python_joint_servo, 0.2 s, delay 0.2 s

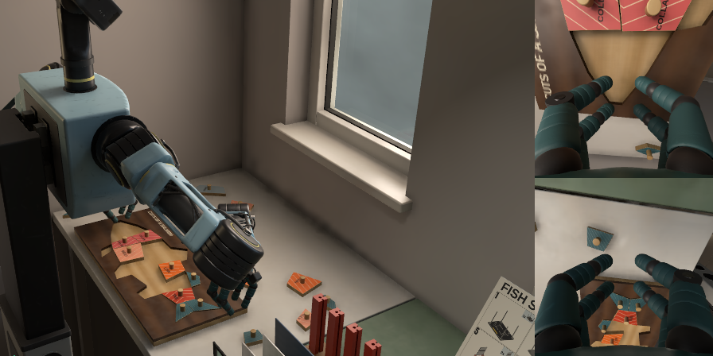R joints 22 75 -63 136 50 -74 -125, 275 -248 948, 0 0 -100, -99 -12 0, 23, tips 19 -20 131, 19 20 131, -19 20 131, -19 -20 131. L joints -43 37 13 125 37 -82 17, 239 362 890, 0 -1 -100, -99 -10 0, 23, tips 19 20 131, 19 -20 131, -19 -19 131, -19 20 131. Torso joints 862. Base. Camera -352 -1300 1872, 50 74 -44, 84 -55 3
right.servo_j([0.387, 1.306, -1.096, 2.365, 0.880, -1.300, -2.184])
right.gripper.move(0.023)
right.move_thumb(0.019, -0.020, 0.131)
right.move_index(0.019, 0.020, 0.131)
right.move_middle(-0.019, 0.020, 0.131)
right.move_ring(-0.019, -0.020, 0.131)
left.servo_j([-0.759, 0.645, 0.234, 2.178, 0.642, -1.429, 0.293])
left.gripper.move(0.023)
left.move_thumb(0.019, 0.020, 0.131)
left.move_index(0.019, -0.020, 0.131)
left.move_middle(-0.019, -0.019, 0.131)
left.move_ring(-0.019, 0.020, 0.131)
torso.move(0.862)
base.move(0.000, 0.000, 0.000)

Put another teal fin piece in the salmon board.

right.servo_j([0.388, 1.305, -1.096, 2.366, 0.879, -1.301, -2.183])
left.servo_j([-0.786, 0.650, 0.406, 2.049, 0.749, -1.404, 0.238])
left.gripper.move(0.024)
left.move_ring(-0.019, 0.020, 0.130)
